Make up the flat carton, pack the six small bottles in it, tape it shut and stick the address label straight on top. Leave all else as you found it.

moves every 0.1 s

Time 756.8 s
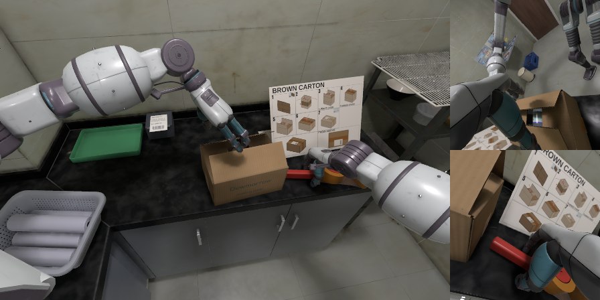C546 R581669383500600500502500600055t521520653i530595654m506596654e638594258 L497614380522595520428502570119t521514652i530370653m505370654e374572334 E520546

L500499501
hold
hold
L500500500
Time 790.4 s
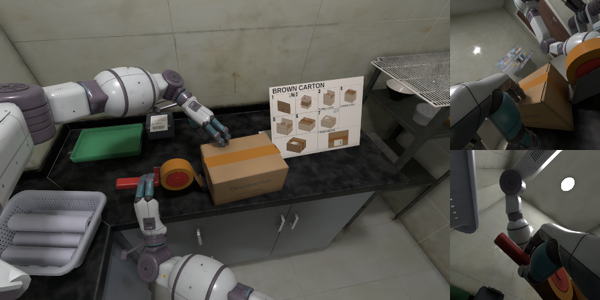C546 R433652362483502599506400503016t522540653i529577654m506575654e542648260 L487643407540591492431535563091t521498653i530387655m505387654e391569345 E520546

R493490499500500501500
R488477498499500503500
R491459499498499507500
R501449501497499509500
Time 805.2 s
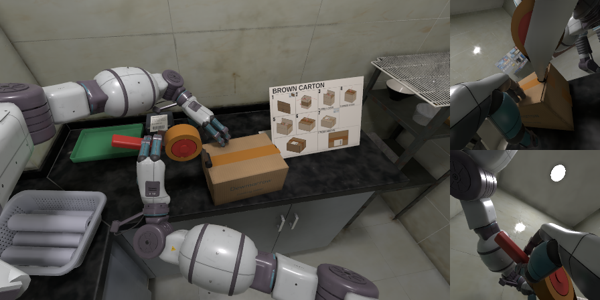C546 R444612365481504598518402507013t532541653i528577654m505573652e560637277 L487643407540591492431535564091t521498653i530387655m505387654e391568345 E520546

R496507500503500486500t502533486
R496506500503499488500
R497504500501499493500t499533486i501479492m501494497
R499501501500499497500
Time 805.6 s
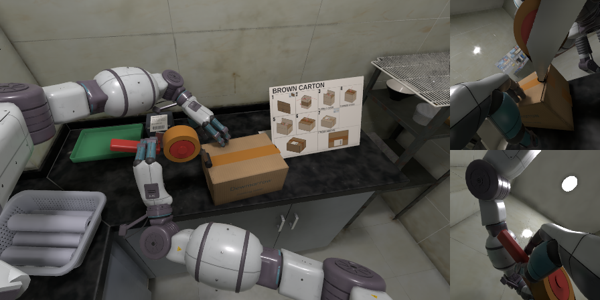C546 R443614364481503598505400504013t533541653i528577654m505571652e564634279 L487643407540591492431535564091t521498653i530387655m505387654e391568345 E520546

Rt497532487
R500500501500500500500t496532487i501478492
hold
R495506500501500499500t494532487
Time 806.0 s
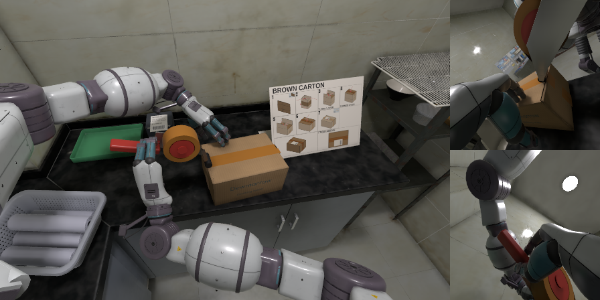C546 R443614364481503598504400504013t533541653i528577654m506571652e564634279 L487643407540591492431535564091t521498653i530387655m505387654e391568345 E520546

R486514497502500496500
R480519495502500494500t493532487m501495498
R481516495501500495500
R485512498501500496500t492532486e487510490
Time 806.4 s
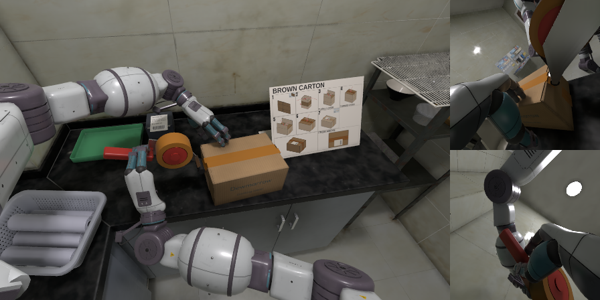C546 R437619362482502598499400501012t533542653i527578654m506571652e559636279 L487643407540591492431535564091t521498653i530387655m505387654e391568345 E520546

R487510498501500496500e486515482
R487510496t488532487i502477491m500497498e485517479 Li501511501
R487510496501500497500e487512484
R487510497501500496500t487532487e488509488
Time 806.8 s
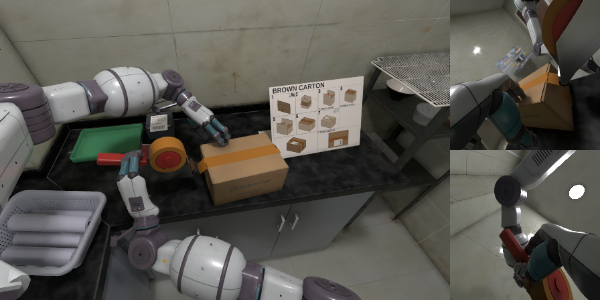C546 R432623361482501598495400500012t533542653i528578654m506571652e553641272 L487643407540591492431535564091t521498653i530387655m505387654e391568345 E520546

R487511498501500496500t486532486e487510486
R490512498501500496500e489509487
R493515498501500495500t485532486e495505492
R497516500502500494500e501500499
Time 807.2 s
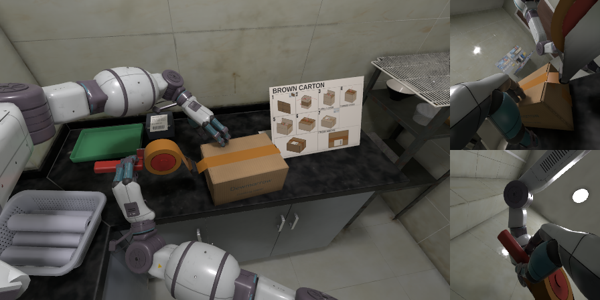C546 R427629360482500598490401499013t530542653i528578654m506573652e548645267 L487643407540591492431535564091t521498653i530387655m505387654e391568345 E520546

R498517500502499494500
R499518501501499494500t486532486
R498518501501500494500
R499517501502500494500t485532486e499502497
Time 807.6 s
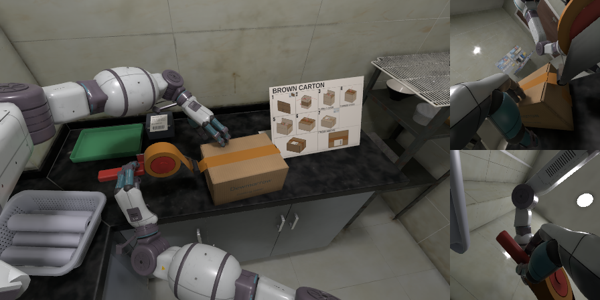C546 R427635360482500598484401497014t528541653i528578654m506574652e548644267 L487643407540591492431535564091t521498653i530387655m505387654e391568345 E520546

R498517500502500494500e497506490 Li502511500
R499517500501500494500e497507489
R499515500501500495500
R499511500501500496500t487532485
